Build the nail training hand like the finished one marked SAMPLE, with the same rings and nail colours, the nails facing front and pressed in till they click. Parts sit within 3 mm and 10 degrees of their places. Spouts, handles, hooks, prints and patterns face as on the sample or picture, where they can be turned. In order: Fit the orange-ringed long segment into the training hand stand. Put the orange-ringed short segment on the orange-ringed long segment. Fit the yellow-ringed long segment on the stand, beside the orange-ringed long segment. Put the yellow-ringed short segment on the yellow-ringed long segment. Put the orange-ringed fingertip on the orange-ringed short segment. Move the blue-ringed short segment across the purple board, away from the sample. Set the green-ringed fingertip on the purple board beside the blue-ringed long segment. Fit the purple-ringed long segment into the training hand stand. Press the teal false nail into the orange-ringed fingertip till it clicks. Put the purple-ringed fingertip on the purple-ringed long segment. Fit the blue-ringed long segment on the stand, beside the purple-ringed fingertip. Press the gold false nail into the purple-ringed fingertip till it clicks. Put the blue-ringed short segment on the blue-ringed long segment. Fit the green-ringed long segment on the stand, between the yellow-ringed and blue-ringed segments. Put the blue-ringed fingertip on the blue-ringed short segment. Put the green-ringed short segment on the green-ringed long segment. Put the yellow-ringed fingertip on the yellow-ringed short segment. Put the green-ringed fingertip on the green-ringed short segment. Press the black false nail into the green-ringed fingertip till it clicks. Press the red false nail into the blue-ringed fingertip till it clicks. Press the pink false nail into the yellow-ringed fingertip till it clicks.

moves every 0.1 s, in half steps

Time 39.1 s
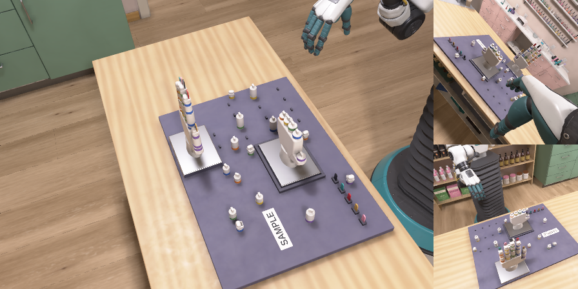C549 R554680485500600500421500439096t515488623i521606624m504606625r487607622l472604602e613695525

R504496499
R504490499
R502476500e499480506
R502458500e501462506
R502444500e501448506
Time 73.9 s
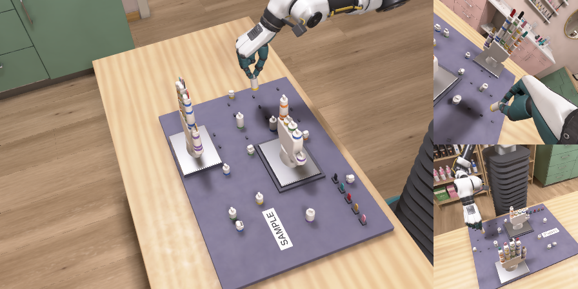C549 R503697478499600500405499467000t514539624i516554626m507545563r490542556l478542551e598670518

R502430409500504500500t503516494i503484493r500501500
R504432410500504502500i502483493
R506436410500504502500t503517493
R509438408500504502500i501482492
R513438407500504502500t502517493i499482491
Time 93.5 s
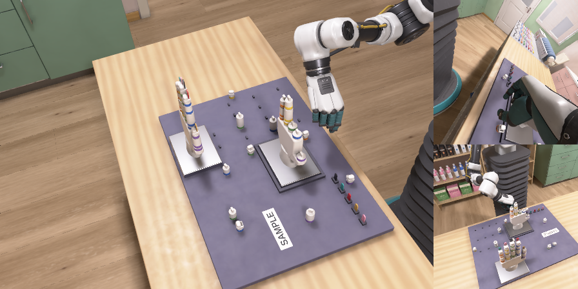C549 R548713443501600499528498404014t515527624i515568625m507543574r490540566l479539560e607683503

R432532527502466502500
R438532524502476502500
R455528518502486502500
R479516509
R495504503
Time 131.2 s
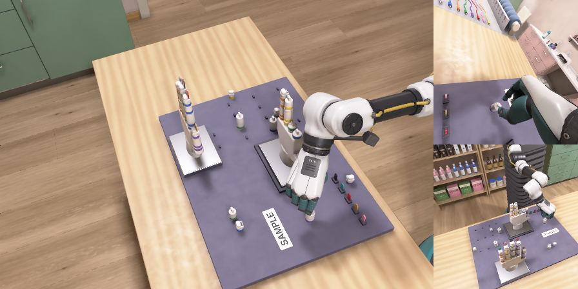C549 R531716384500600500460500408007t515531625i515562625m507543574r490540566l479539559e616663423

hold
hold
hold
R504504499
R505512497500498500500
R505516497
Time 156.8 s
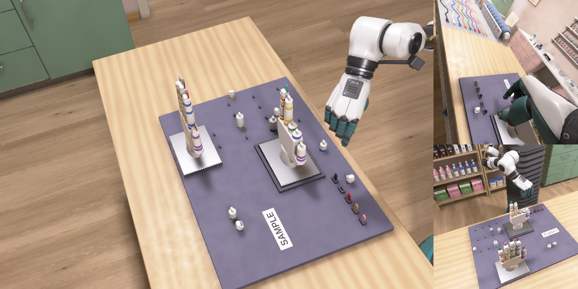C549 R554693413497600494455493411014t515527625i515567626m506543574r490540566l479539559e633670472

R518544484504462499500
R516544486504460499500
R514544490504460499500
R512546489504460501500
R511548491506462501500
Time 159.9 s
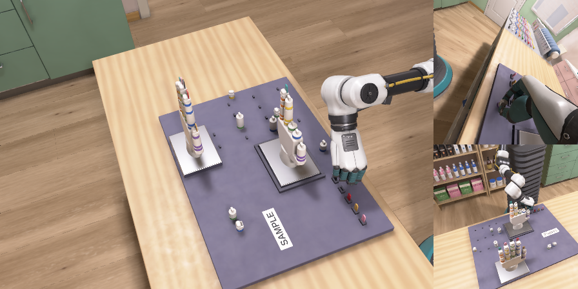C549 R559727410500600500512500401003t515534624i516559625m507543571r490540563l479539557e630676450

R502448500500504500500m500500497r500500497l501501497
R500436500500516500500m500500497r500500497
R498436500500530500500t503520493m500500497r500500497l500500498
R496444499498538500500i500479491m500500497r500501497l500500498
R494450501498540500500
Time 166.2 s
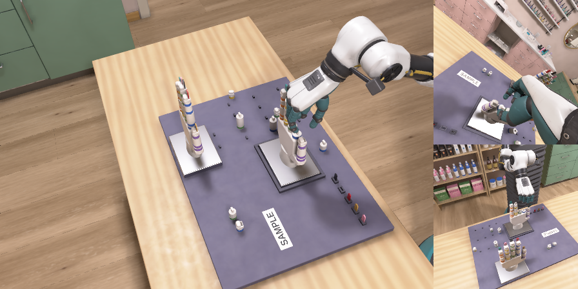C549 R529682417496600502404497471014t515526625i516567625m507543574r490540564l478540558e622671442

R540460564500498498500
R549490584t500502500i500499500
R549512596498498498500t500508498i500493498m500500499r500500499
R533524595498498498500t500504499i500497499m501500500r499500500
R501530593498498498500t500510497i501490497m500500498r500500498l500501498
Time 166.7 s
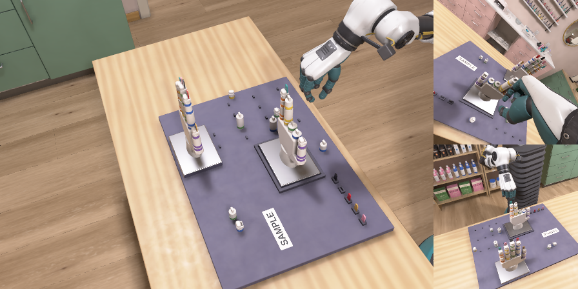C549 R539683439498600502405499469002t516535623i516560624m506543574r490540565l479539559e630666475

R466532582498498498500t501514495i502486495m500500497r500500497l501500497
R434532570498498498500t501515495i502485495l501500497
R416540555t499491503i498509503m500500502r500500502l500500502
R415554543498498500500t499489503m500500502r500500502l500500502
R429572531500498500500m500500502r500500502
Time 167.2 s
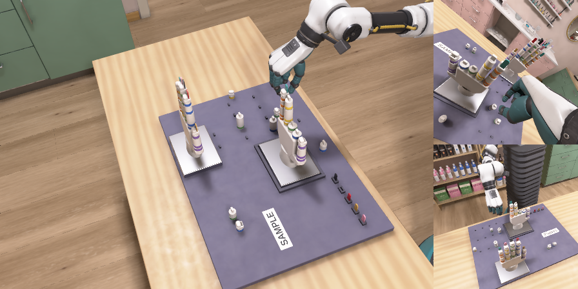C549 R521695456500600500405500467004t515534624i516561625m506543573r490540565l479539559e624660474

R449586521500498500500m500500501r500500501l500500501
R472588512
R489576505
R498552500
R503522496
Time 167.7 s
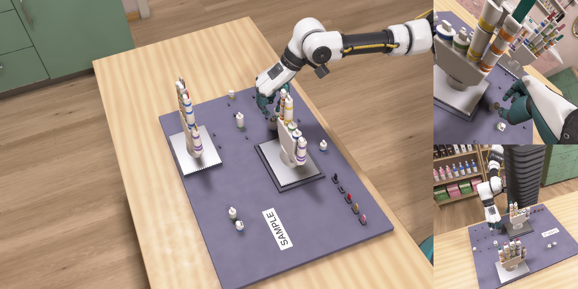C549 R515714458500600500406500467007t515531624i515562625m506543574r490540566l479539560e617660460

hold
R504496499
hold
hold
R504502499500504500500
R504510499500508500500
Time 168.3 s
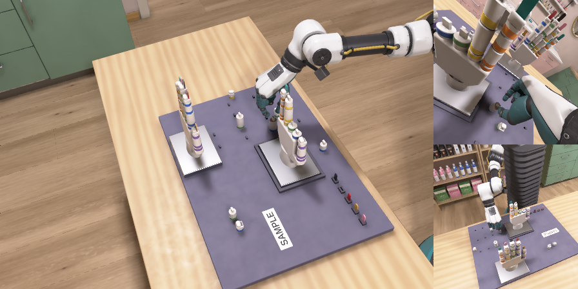C549 R515715458500600500405500468007t515531624i515562625m506543574r490540566l479539560e617661460

R504514499500508500500
R502514498
R504510499
R504506499
hold
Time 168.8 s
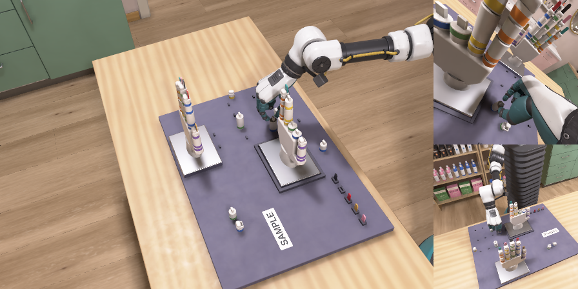C549 R515719458500600500404500471007t515531624i515562625m506543574r490540566l479539560e617661458

hold
hold
Rt500505500i500496500
hold
Ri500496500
Rt500504500i500496500
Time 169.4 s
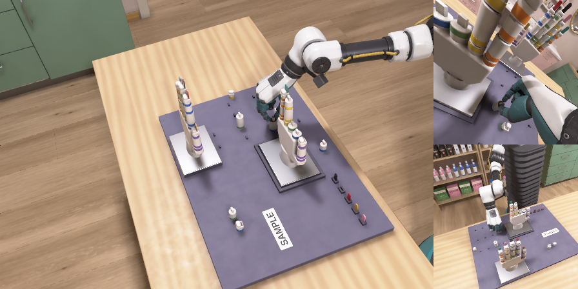C549 R515719458500600500404500471001t515535624i516559625m506543574r490540566l479539560e617661458

Rt500504500i500496500
Ri501496500
Rt500504500i501495500
Rt500503499i500496499
Rt501513495i502488495m500500498r500500498l500500498
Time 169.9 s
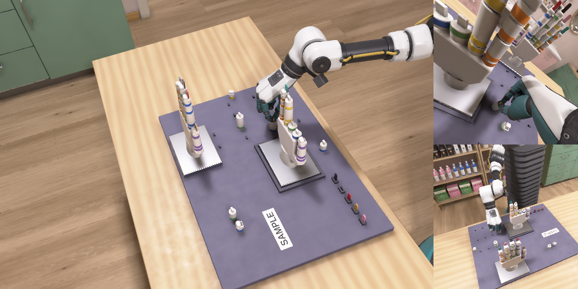C549 R515719458500600500404500471000t515538625i516555626m506543574r490540566l479539560e617661458

Rt503522490i504480490m500500497r500500497l501500497
Rt503525489i504477488m500500497
Ri505476488m500500497r500500497l501501497
R504496499t503521491i504478490m500500497r500500497
Rt502517493i503482492m500500497l500500498
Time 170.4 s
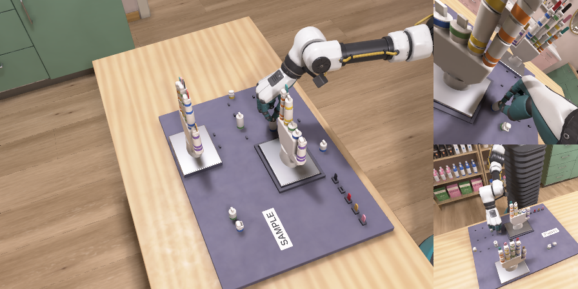C549 R515719458500600500404500471000t514540624i516555625m506544570r490540561l479540555e617661458

Rt502511496i502488495m500500497r500500497l500500498
Rt501512496i501487495m500500497l500500498
R505488497t501515494i500484493m500500497r500501497l500501498
R504478499i502483493m500500497l500501498
R504458501t502516494
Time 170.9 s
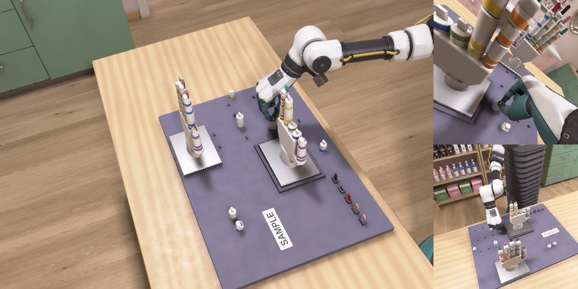C549 R515718458500600500404500471000t515540624i517555626m506544565r490541558l479541552e617661459

R506440499m500501498r499501499l500501499
R513416496
R523400493500502500500
R542398486t502517493i502481492r500502499
R560404478498504500500t503519492i503479491
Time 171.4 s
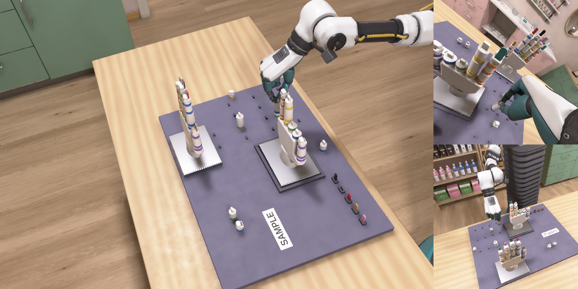C549 R519697457499600500404500472000t514540624i517555626m506545563r490542556l478542551e621661469

R579424469t503522491i504477489
R591442458498502500500t504524490i505475488
R581456441498502500500
R559456425t504524489
R514458413498504500500
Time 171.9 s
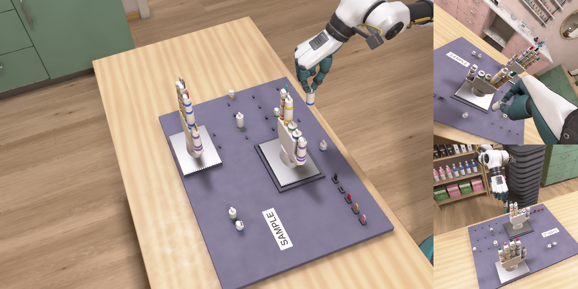C549 R538683445499600499403498474000t514540624i516555626m506545563r490543556l478542551e631660483

R475462406498504500500
R452470407498502500500
R447478414t503517493i504480492
R458490436t503514495i503484494
R475502458500502500500t503516493i504482492
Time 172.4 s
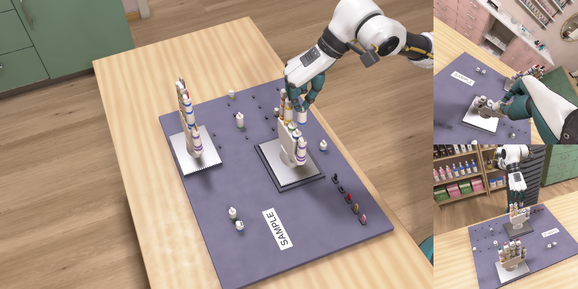C549 R527676423499600498403499476000t514540624i516555626m506545563r490543556l478542551e619667449

R492506483t503518493i504481492
Ri501481491
R502496500i494484492
hold
Rt507512496i500488495m500501499l500500499
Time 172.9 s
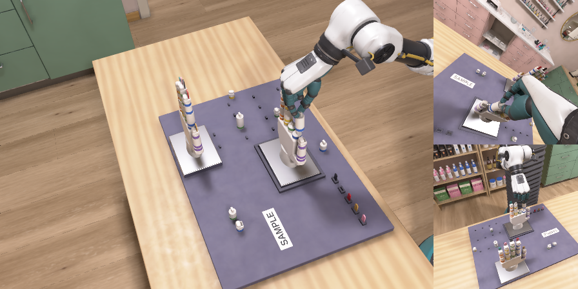C549 R526678421499600498403499477000t509540624i519553625m506545563r490543556l478542551e618667445

Rt507510497i499490496
hold
R502496498504510501500
R498496498510520501500
R497496494512526502500
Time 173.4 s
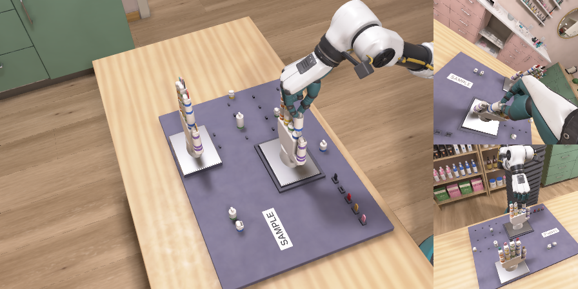C549 R526678421499600501401499484000t510540624i517554625m506546562r490543556l478542550e618667442

R499496494514526500500
R501498496510518499500
R502500498
R504506501
R504506503
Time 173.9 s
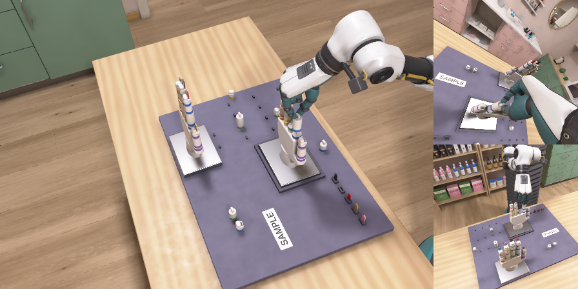C549 R525679420499600507400500496000t510540624i517554625m506546562r490543556l478542550e618668435

R504506501500494500500
R504506499500488500500
R506508497500484500500t505512496i501488495m500500501
R506512499500484500500t505513496i502487495
R506516499t505515494i503485493
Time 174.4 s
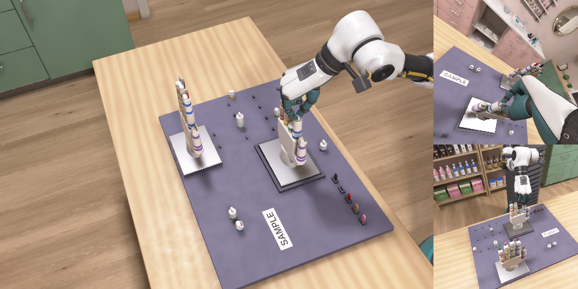C549 R525680420497600507401498487000t510540624i516554625m506546563r490543556l478542550e619668438

R506520499500496498500t505517493i503482492
R506524499t505519492i503479490
R506530497t506522491i502477489
R504526499t507517492
R508528499t508513494
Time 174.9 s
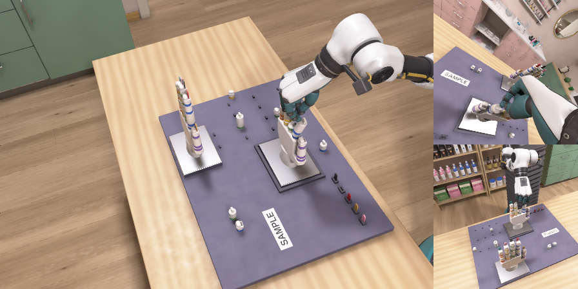C549 R524681420497600507401498485000t509551619i519542620m506546563r490543556l478542550e619669438

R510528501i502490495
R512528502
hold
R502498500500500500500
hold
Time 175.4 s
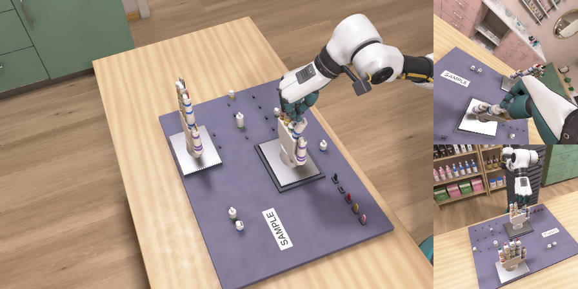C549 R524681420497600507401498485000t509552619i519541620m506546563r490543556l478542550e619669438

Rt508510495i503491495
Rt507511494
Ri504491496
R504498499t506507497i502495498m500500498r500501498l500501499
R502496498t505499501i502503503m500501497
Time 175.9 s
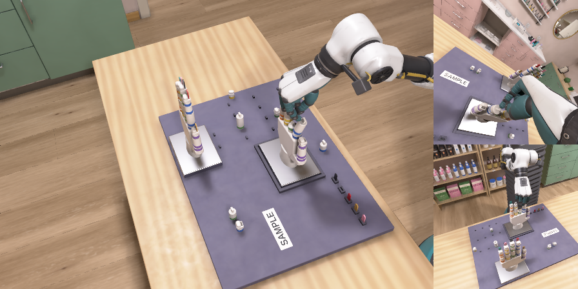C549 R524681420496600507401497485000t508551619i519540620m506546562r490544555l478542550e619669438

R502488498t504492503i501511505
R502480498i502510505m500499502r500499502l501499502
R500472498t503495502i501507503m500498505r500498503l501499503
R506472497501496504500t503495502r500499502l500499501
R517480494507490511500t502491502i500508502m500499505r500499502l500499501
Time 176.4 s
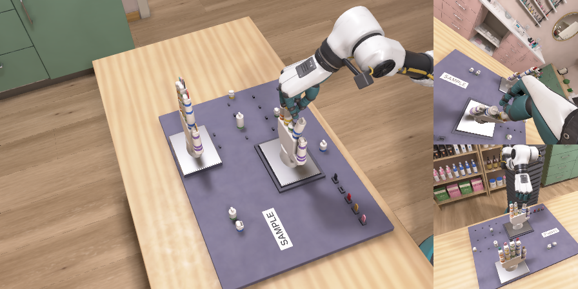C549 R524677419494600508402496483000t509545621i520548625m506544565r490542557l478541551e618668438

R525492493510484516500t502487502i500513502m500499507r500498506l500499504
R527496494510480517500t501487502i499513502m500499508r500499505l501498508
R525498493509480519500t501492501m500500506r500499503
R525498493509480519500t502496501i498504500r500500502
R521498493508484515500r500500502
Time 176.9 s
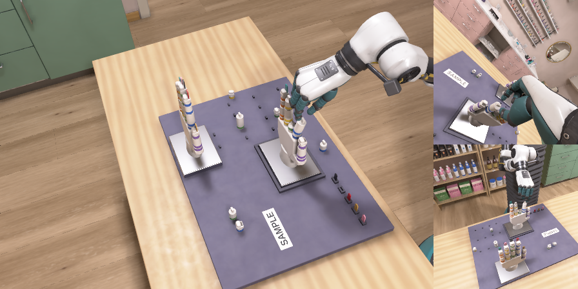C549 R530677418476596514408482466008t512531623i519562627m506544574r490541563l478539559e626675442

R513496496t502500501i498501499r500500502
R504496499500496502500r500500502
Ri498500499r500500502
R502496500500500500500t501500500
R504496499
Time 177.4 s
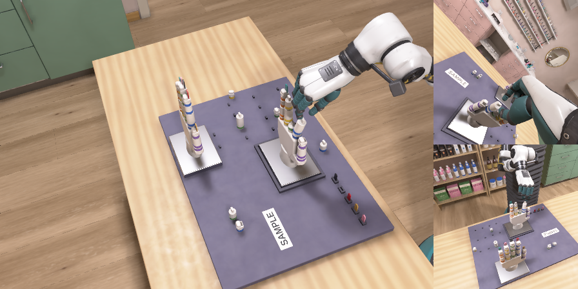C549 R530677418474596514409481463007t514531624i516563626m506544574r490541566l478539559e628676444

Rt501500500i499500500
hold
hold
R498504500500504498500
R494510501499506494500
R492512499499506494500
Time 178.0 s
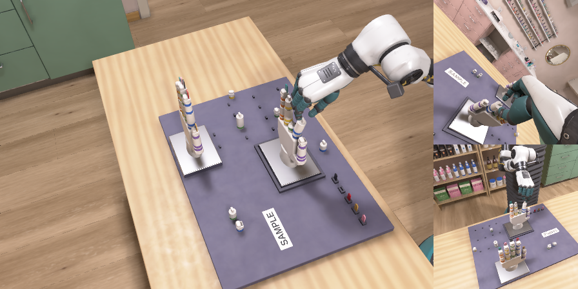C549 R530678418477596514408483466008t515531624i515563626m506544574r490541566l478539559e627676443

R494510499501506496500
R498508500500504498500
R500502500
R502500500
hold
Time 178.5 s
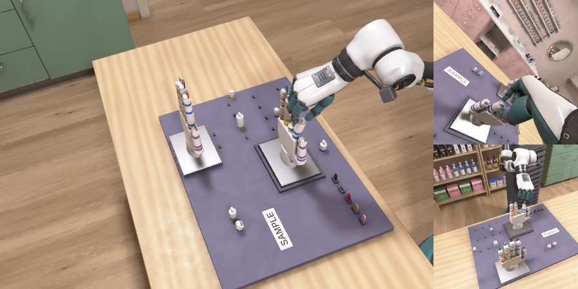C549 R528681418479597515406485468008t515531624i515563626m506544574r490541566l478539559e627675441

hold
Rt500504500i500495500
hold
Ri501494500
Rt501503501i501494500
Rt501503501i501494500
